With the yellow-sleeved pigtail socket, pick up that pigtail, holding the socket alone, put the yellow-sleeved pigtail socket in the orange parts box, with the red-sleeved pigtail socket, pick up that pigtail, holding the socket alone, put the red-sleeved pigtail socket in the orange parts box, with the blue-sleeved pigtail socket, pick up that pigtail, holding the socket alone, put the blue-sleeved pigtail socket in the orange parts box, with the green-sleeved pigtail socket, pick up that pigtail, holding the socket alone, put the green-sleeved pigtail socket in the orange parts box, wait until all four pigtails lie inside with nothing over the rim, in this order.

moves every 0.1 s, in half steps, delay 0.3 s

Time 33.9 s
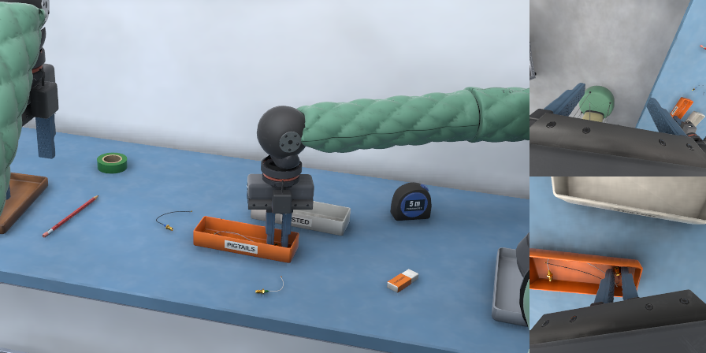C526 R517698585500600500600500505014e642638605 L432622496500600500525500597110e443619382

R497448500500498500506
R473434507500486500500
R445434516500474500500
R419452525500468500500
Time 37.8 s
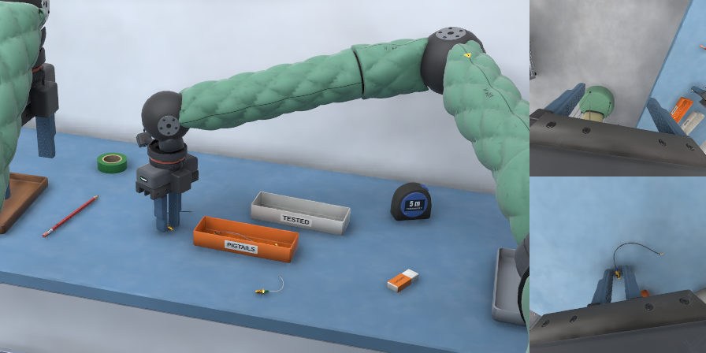C526 R467699601500600500566500575020e592617608 L432622496500600500525500597110e443619382

hold
hold
R500496497
R500496497500500500497
hold
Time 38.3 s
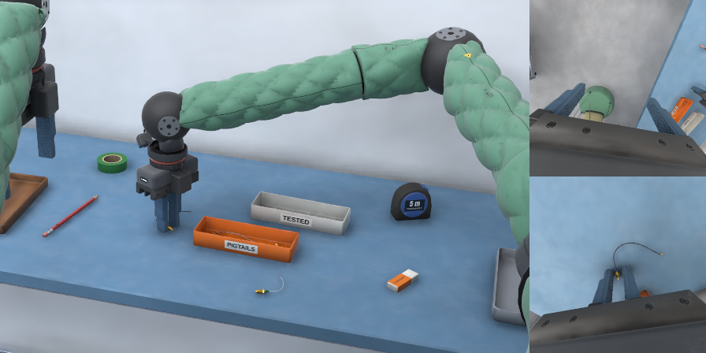C526 R467700601500600500566500575008e592617608 L432622496500600500525500597110e443619382

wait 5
R500496497
hold
hold
hold
R503476498
R503458498500498500500
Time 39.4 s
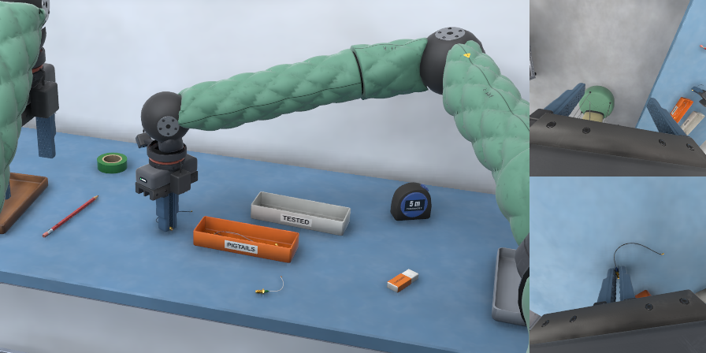C526 R467700601500600500566500575008e591617608 L432622496500600500525500597110e443619382

R505450496500488500500
R508456494500474500500
R512458493500466500500
R517462492500464500500
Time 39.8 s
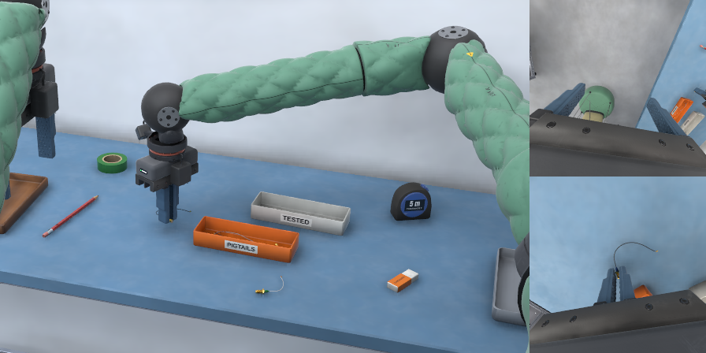C526 R467694601500600500565500576008e593616608 L432622496500600500525500597110e443619382

R524466492500464500500e507494500
R527468490500464500500
R530472487502464499500
R535476487502464499500
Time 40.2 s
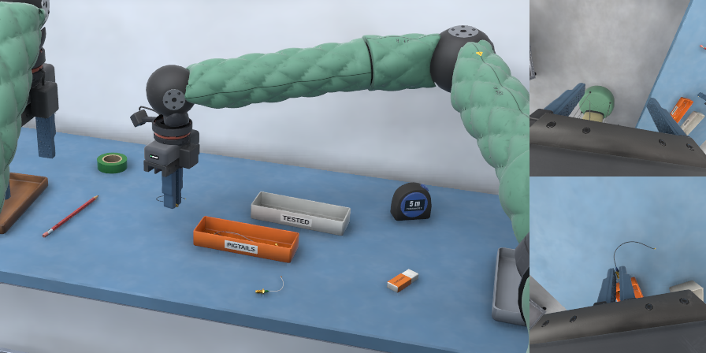C526 R470686600500600500544500590008e596616608 L432622496500600500525500597110e443619382

R535482487500464500500
R536484485500462500500
R538486487500462500500
R538488484500464500500
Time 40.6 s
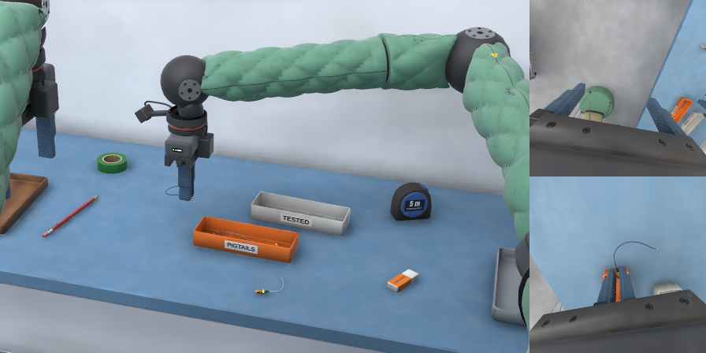C526 R477681597500600500518500598008e602617609 L432622496500600500525500597110e443619382

R539490486499464498500
R538492484499464498500
R538492484500462500500
R539494486500462500500
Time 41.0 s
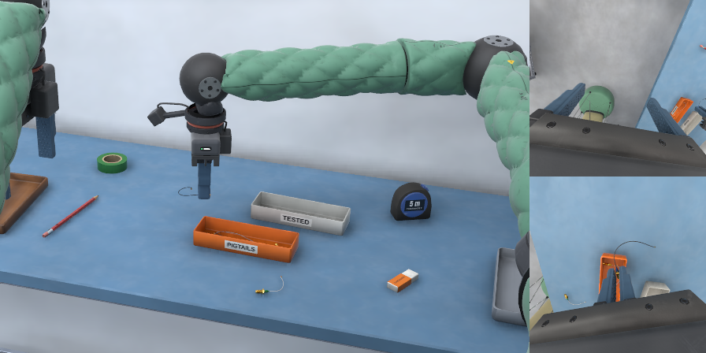C526 R484680595499600500493500600008e610620609 L432622496500600500525500597110e443619382

R539496486500464500500
R539496486500464500500
R538496484500464500500
R538498484502462499500
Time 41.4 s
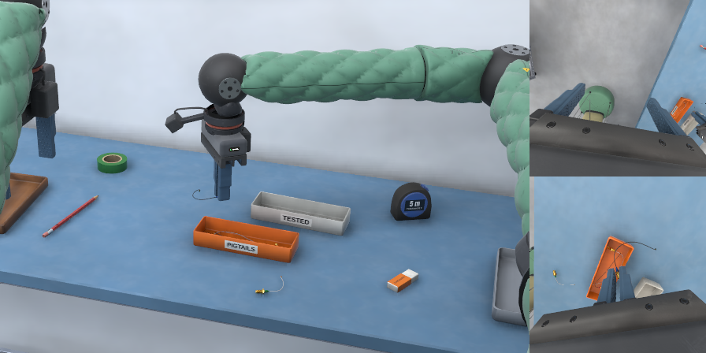C526 R493679592500600500462500593008e618624609 L432622496500600500525500597110e443619382

R539502486502462499500
R536504485500464500500
R530506487499464498500
R524508489499466498500
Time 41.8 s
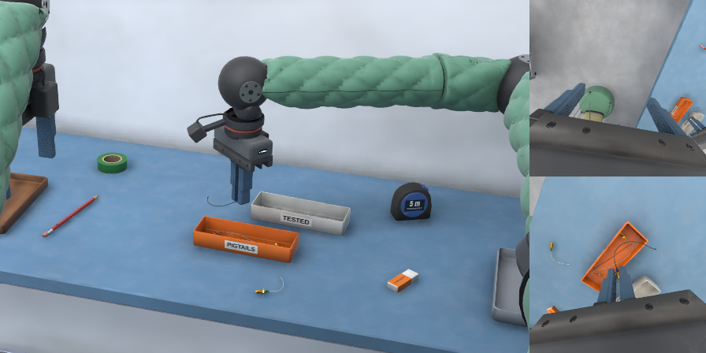C526 R501679590500600501438499579008e626628608 L432622496500600500525500597110e443619382

R514504495500480500500
hold
hold
hold
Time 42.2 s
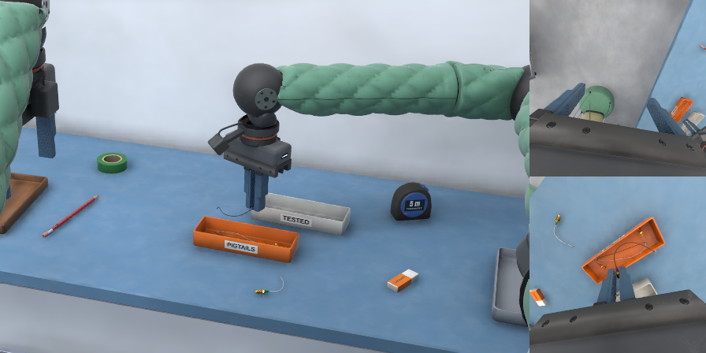C526 R507681588500600500420500561008e631631607 L432622496500600500525500597110e443619382

hold
hold
hold
R502496496
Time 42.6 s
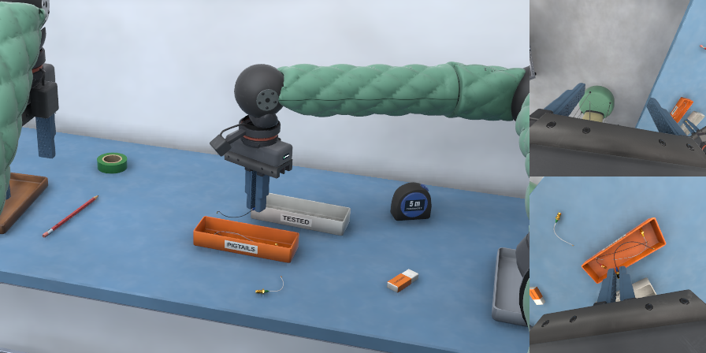C526 R507681588500600500420500560008e632632607 L432622496500600500525500597110e443619382

hold
hold
hold
hold
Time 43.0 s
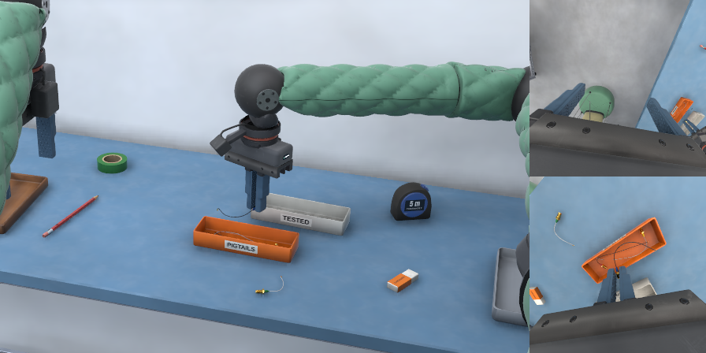C526 R507681588500600500420500560008e632632607 L432622496500600500525500597110e443619382

hold
hold
hold
hold
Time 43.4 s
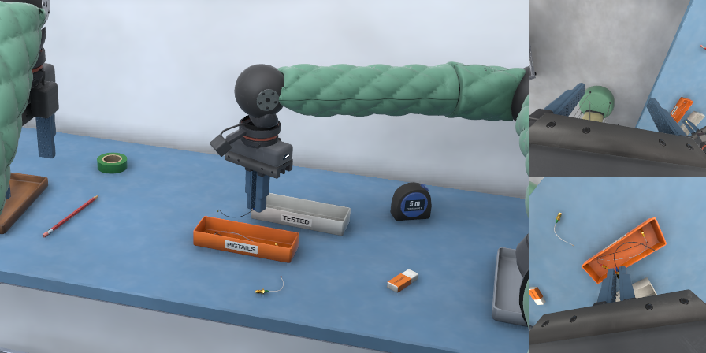C526 R507681588500600500420500560008e632632607 L432622496500600500525500597110e443619382

hold
hold
hold
hold
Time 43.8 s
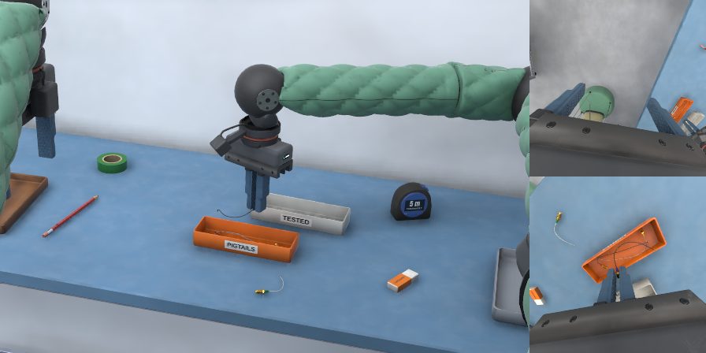C526 R507681588500600500420500560008e632632607 L432622496500600500525500597110e443619382

hold
hold
hold
hold
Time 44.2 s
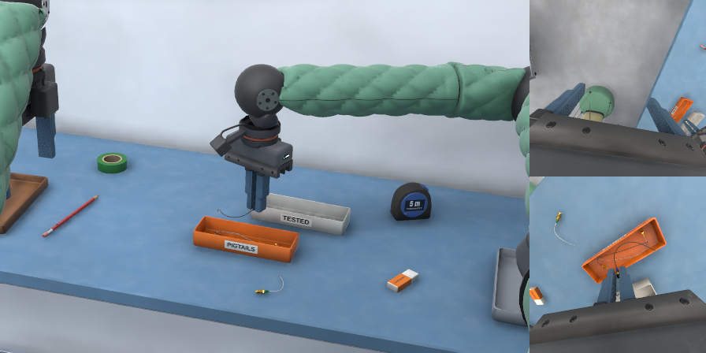C526 R507681588500600500420500560008e632632607 L432622496500600500525500597110e443619382

hold
hold
hold
R502516499500504500500
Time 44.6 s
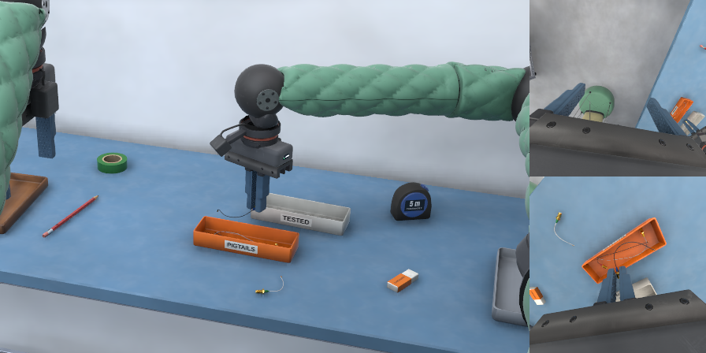C526 R507681588500600500420500560008e632632607 L432622496500600500525500597110e443619382

R502536499500506500500
R503544500500506500500
R503544500
R503542500
